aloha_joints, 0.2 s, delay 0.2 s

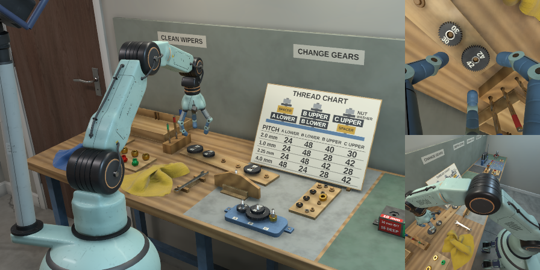R joints 9 39 71 1 64 -89, 590 -90 116, -1 0 -100, 18 98 0, 72, tips 0 -44 146, 38 22 147, -38 22 147. Torso joints 287. Base. Camera -1067 -644 863, 87 28 -40, 27 -96 -7
[0.150, 0.675, 1.236, 0.019, 1.117, -1.545, 0.51, 0.000, -0.044, 0.146, 0.038, 0.022, 0.147, -0.038, 0.022, 0.147, 0.287, 0.000, 0.000, 0.000]

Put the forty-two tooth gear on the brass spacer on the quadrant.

[0.124, 0.760, 1.181, 0.023, 1.078, -1.585, 0.51, 0.000, -0.044, 0.146, 0.039, 0.022, 0.146, -0.038, 0.022, 0.147, 0.287, 0.000, 0.000, 0.000]
